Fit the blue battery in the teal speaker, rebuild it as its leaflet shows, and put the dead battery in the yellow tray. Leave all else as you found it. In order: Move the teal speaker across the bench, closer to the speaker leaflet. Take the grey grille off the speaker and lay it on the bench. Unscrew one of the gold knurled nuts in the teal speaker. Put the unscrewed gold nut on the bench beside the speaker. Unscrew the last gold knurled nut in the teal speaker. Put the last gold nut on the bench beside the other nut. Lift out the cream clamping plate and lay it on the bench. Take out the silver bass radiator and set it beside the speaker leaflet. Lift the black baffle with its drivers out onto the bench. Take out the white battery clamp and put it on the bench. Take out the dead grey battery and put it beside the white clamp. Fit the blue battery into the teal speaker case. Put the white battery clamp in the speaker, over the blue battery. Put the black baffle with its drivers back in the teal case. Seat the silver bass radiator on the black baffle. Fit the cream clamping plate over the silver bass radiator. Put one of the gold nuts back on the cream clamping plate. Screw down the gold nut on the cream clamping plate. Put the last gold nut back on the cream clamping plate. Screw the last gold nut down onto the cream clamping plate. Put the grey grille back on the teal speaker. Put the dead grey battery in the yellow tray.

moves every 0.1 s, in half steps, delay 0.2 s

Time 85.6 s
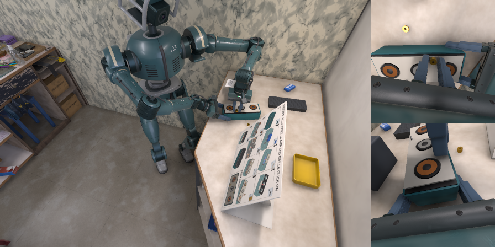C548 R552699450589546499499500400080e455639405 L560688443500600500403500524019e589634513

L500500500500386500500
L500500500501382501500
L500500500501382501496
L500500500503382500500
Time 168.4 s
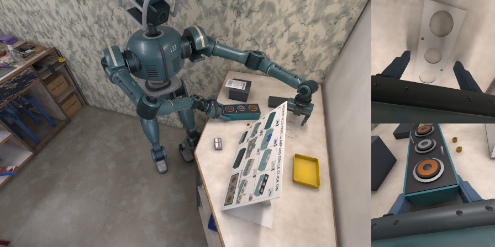C548 R552699449589546499499500400080e454639405 L631700429501600500586500449088e585641488

hold
L500502500
L500500500500500500487
hold
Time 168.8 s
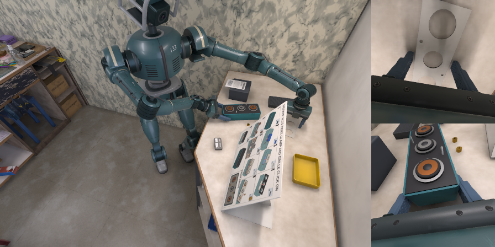C548 R552699449589546499499500400080e454639405 L630703429500600500586500449077e584642488

L500502500
hold
L500502500500500500494
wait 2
L500490500
L499474501500502500500
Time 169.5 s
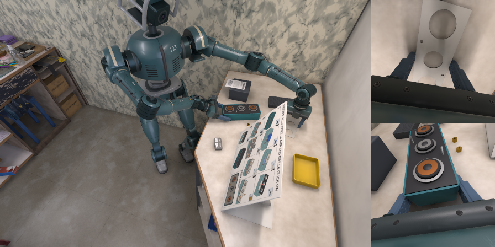C548 R552699449589546499499500400080e454639405 L631703429500600500586500449069e584642488

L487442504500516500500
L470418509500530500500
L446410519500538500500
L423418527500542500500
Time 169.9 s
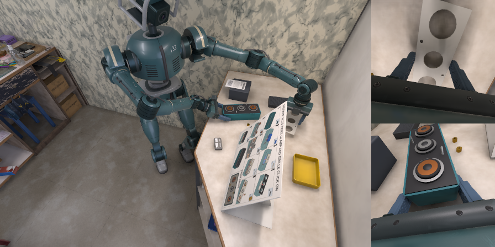C548 R552699449589546499499500400080e454639405 L627692429501600500580499440069e586639493

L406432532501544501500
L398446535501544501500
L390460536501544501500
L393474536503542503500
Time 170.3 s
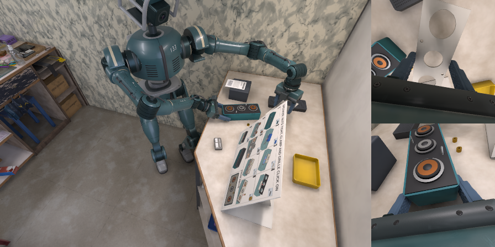C548 R552699449589546499499500400080e454639405 L608676436502600499556498417063e589635508

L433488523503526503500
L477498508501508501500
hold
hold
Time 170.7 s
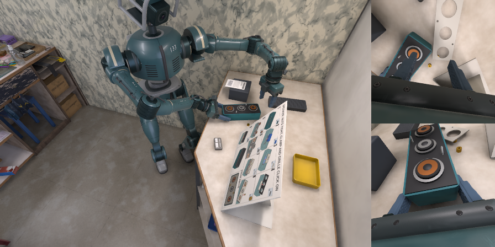C548 R552699449589546499499500400080e454639405 L594672441501600500539499408063e589633515

R500500500500500500500 L506474497500498500523
L516458496499494501500
L538498491499490504500
L557552484499488504500
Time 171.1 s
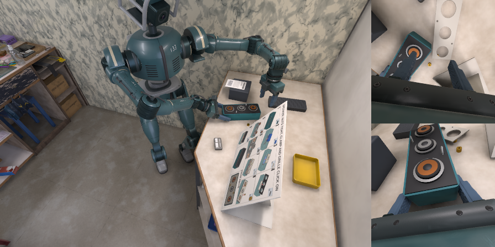C548 R552699449589546499499500400080e455639405 L596667440500600499542499409078e589632513

L550594485499486504500
L531608489499488504500
L517598495499490504500
L506574497497492503500
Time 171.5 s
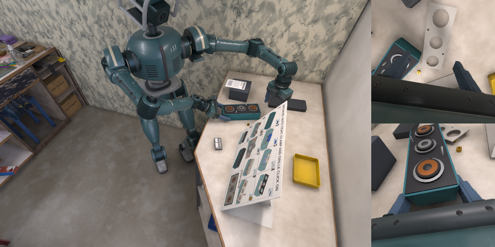C548 R552699449589546499499500400080e454639405 L605685438497600499550500413086e589637511

L503540500
hold
hold
hold
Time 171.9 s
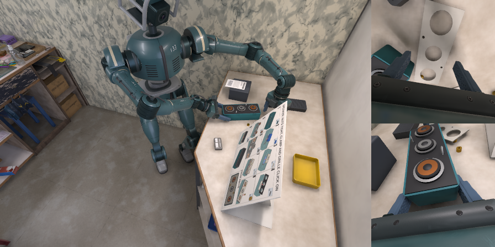C548 R552699449589546499499500400080e454639405 L606695437496600497552500415086e588640511

L500514500500498500500
L499530499
L497536500
L500528500500500500491
L500516500
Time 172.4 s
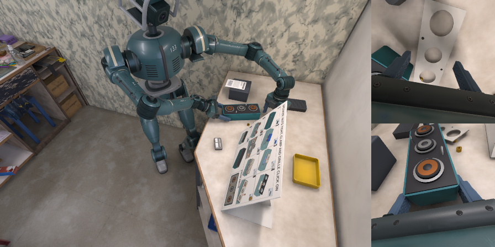C548 R552699449589546499499500400080e454639405 L606699437496600497553500415086e588641511

L500506500
L500502500
L500500500500500500487
L500500500
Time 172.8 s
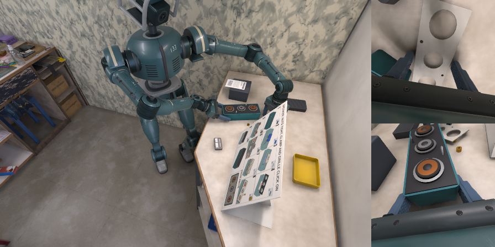C548 R552699449589546499499500400080e454638405 L606702437496600497553500415077e588642511

hold
hold
L500500500500500500494
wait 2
L500488500
L500474500
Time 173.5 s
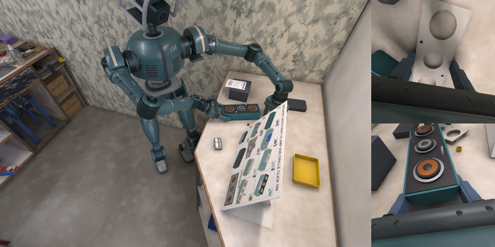C548 R552699449589546499499500400080e455638405 L606702437496600497553500415069e588642511

L500456500
L500446500
L500438500
L494434503500504500500
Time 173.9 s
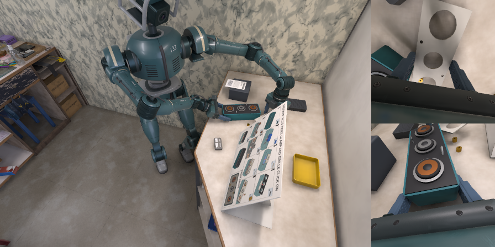C548 R552699449589546499499500400080e455638405 L606692437496600497553500415069e588640511

L469436511501516499500
L439442520503530497500
L409460529501540496500e502474534
L388480536501544499500
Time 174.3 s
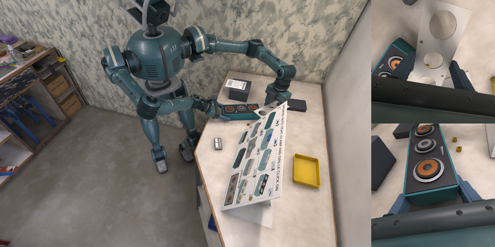C548 R552699449589546499499500400080e455638405 L599680439497600498543500410069e589636514

L379496539501544499500
L383508535503542497500
L412526527501536499500
L445540517501528501500
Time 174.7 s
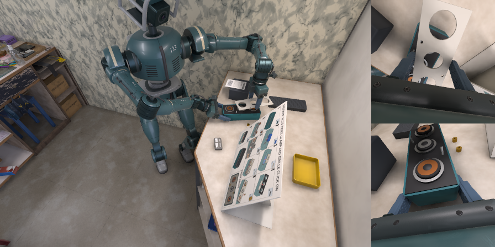C548 R552699449589546499499500400080e455638405 L574677447500600499512499401069e589633521

L474538508501514501500
L491526503
L499512501
L500504500
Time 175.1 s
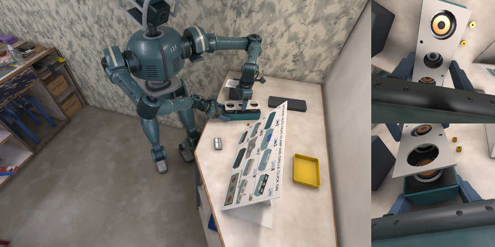C548 R552699449589547499499500400080e455638405 L567685449500600500499500400069e588634521

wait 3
L500502500
L501504499
L501506499
L500510500
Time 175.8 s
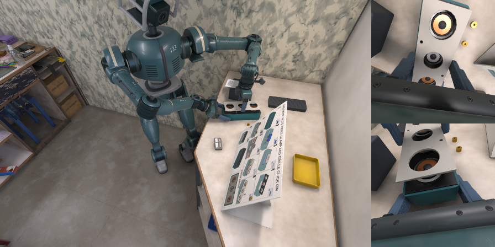C548 R552699449588547499499500400080e455638405 L567686449500600500499500400069e588634521

L499512501
L500512500
L500510500
L500510500
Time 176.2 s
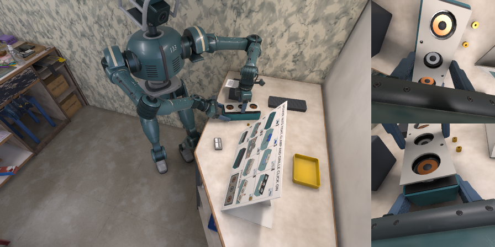C548 R552699449588547499499500400080e455638405 L567688449500600500499500400069e588635522

L500510500
L500508500
R500500500500500500500 L500500500
hold
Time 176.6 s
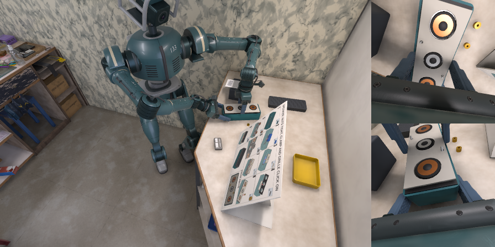C548 R552699449588547499499500400080e455638405 L567690449500600500499500400069e588635522

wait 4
L500500500500500500514
hold
hold
hold
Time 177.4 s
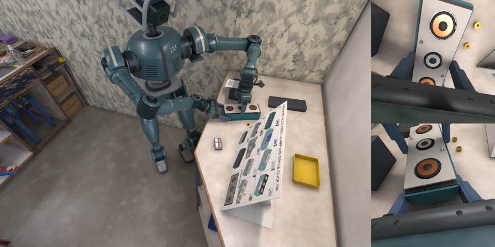C548 R552699449588547499499500400080e455638405 L567690449500600500499500400079e588635522

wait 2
L501498501
L501490501
L500482500
L500472500
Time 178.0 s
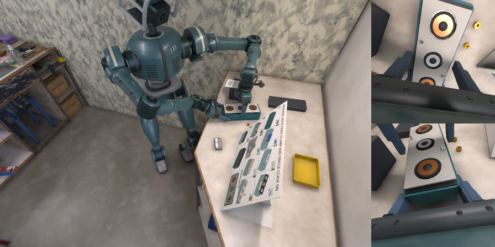C548 R552699449588547499499500400080e455638405 L567689449500600500499500400083e588635522

L503464497500496500460
L519464479500464500460
L538470458500426500460
L548480443500408500460
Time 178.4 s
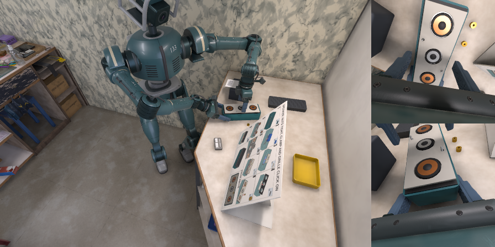C548 R552699449588547499499500400080e455638405 L568683449500600500504500400077e588634520

L552488436500402500463
L551500434500402500500
L548514437500402500500
L538542458501400499500
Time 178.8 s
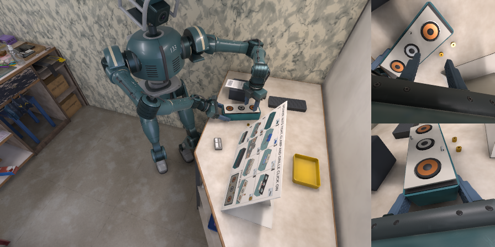C548 R552699449588547499499500400080e455638405 L579679436500600500567500426041e588638508

L526566484500404497500e496518493
L516572502499438499500
L510558507499476499500
L506536506
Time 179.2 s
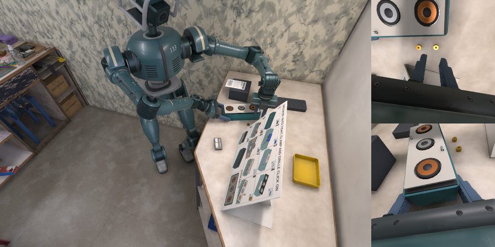C548 R552699449588547499499500400080e455638405 L586689429500600501599500487026e587643504

hold
hold
hold
L499514499499500501500
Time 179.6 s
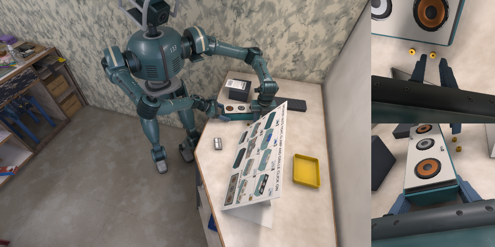C548 R552699449588547499499500400080e455638405 L587696430500600500600500492026e587644505

L499528499
L499530499
L499526499500500500494
L500516500
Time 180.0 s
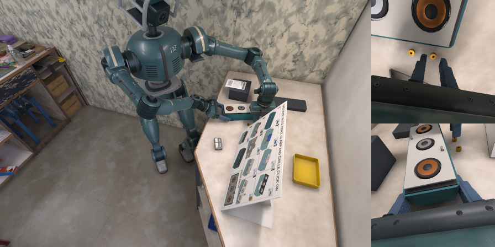C548 R552699449588547499499500400080e455638405 L586699429500600500600500492026e587645505

hold
hold
L500500500500500500489
L500502500
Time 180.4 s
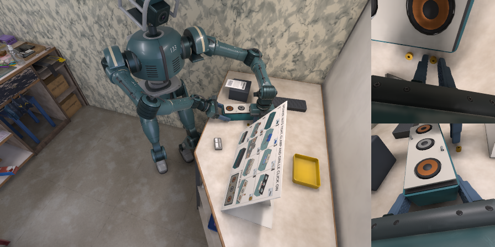C548 R552699449588547499499500400080e455638405 L586702429500600500600500492020e586646505

hold
hold
L500502500500500500496
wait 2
L500494500
L497482497500494500500
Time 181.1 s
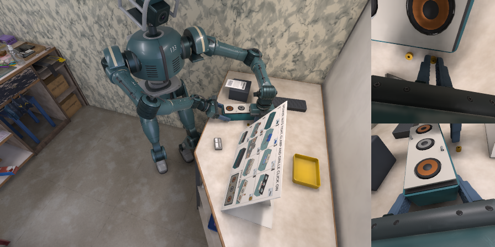C548 R552699449588547499498500400080e455638405 L586702429500600500600500492012e586646505

L487466490500460500500
L473456481500424500500
L461454477501406501500
L451460478501402501500
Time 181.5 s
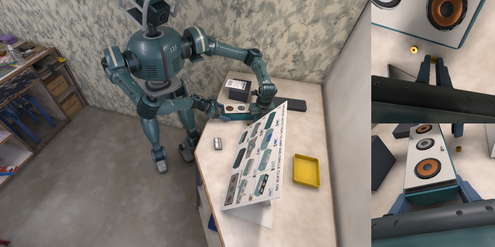C548 R552699449588547499498500400080e455638405 L582694426500600500595500531012e586646503

L447464485500402500500
L445464495500404500500e496500482
L446464508501402501500e499496490
L447468520501402501500e504488501
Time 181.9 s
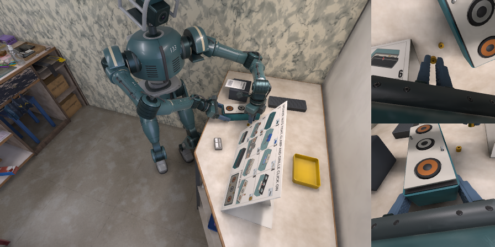C548 R552699449588547499498500400080e455638405 L572687424500600500558500582012e585647497

L454472533501402501500e510482519
L461474546500402503500
L474482556501402501500
L483492561501404501500
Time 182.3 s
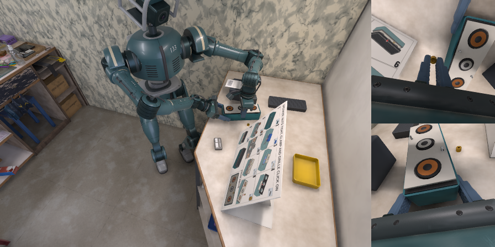C548 R552699449588547499499500400080e455638405 L562680431500600499487501599012e586644500

L492510552500412500500
L496524540500424500500
L498526521501454501500
L500520506
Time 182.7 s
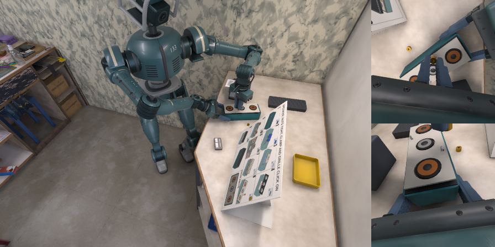C548 R552699449588547499499500400080e455638405 L559682442500600499426500568012e587642510

L501512501
hold
L500500500
hold
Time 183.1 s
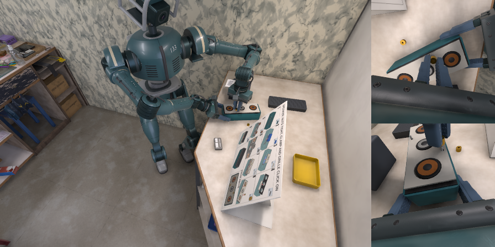C548 R552699449588547499499500400080e455638405 L560685443500600500425500566012e587643512

hold
L500502500
L499504499
L499506499
L500506500
L500508500
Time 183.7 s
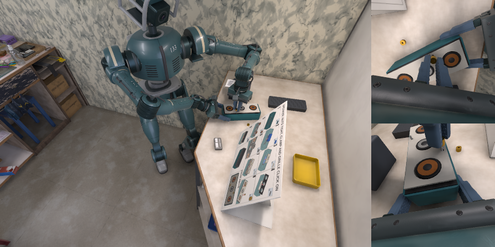C548 R552699449588547499499500400080e455638405 L559685443500600500425500566012e587643512

L500510500
L500508500
hold
hold
